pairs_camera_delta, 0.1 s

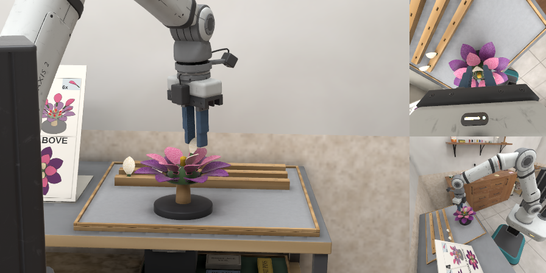R -17 4 1332, 3 96 28, 66 19 -72, 25. Camera 464, 1 -97 -23

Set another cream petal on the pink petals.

position x=-2 y=+5 z=+0 rotation rx=-0.2 ry=+0.0 rz=+0.4 grip=-4
